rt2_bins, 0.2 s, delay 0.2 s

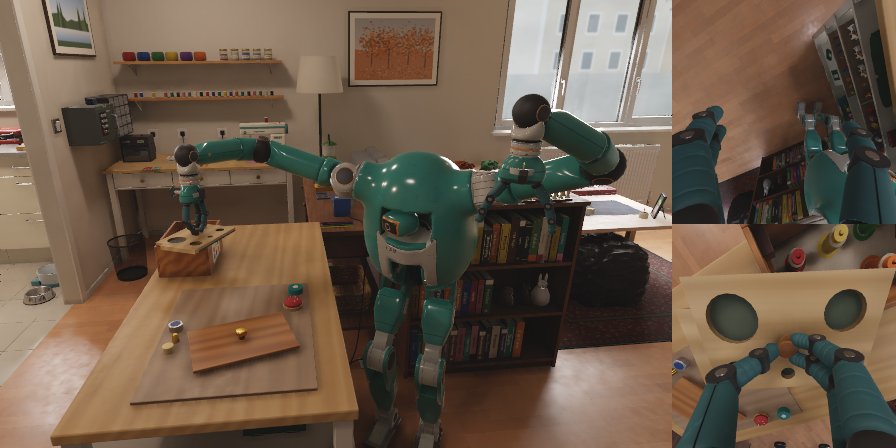R 420 -612 173, 2 1 -100, -99 -14 -2, 10, tips 0 -13 145, 12 15 146, -12 13 146. L 425 324 335, 0 0 -100, 0 -100 0, 126, tips 0 75 145, 12 -74 147, -12 -74 147. Base. Camera 1417 350 662, -85 -40 -34, -42 91 -1

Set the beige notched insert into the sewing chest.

0 111 104 129 128 127 154 255 128 128 128 128 128 128 128 128 128 128 128 128 128 128 128 0 128 128 128 128 128 128 128 128 128 128 128 128
